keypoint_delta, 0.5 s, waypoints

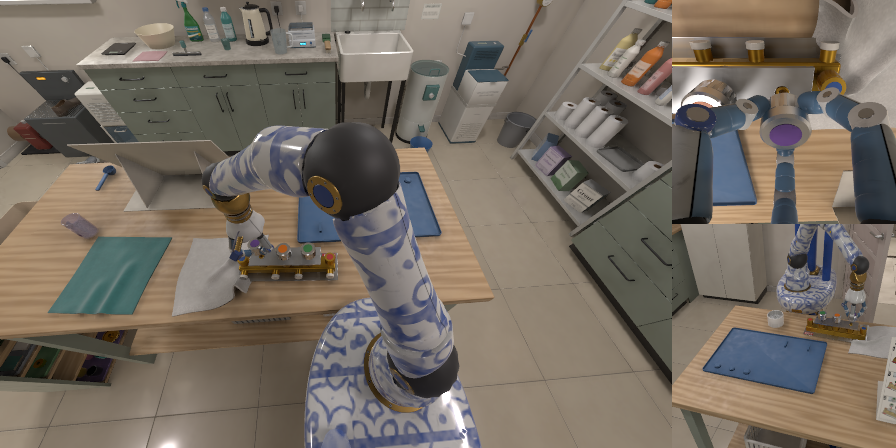R -221 583 342, -1 100 0, -88 0 48, 32, tips 0 -23 145, 22 9 144, -21 14 146. Base. Head -4 54. Camera 1587, 0 81 59, 100 0 0

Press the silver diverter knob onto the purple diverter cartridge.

R501488500487500507512500493t500522490i471487484m530481481 B500500500
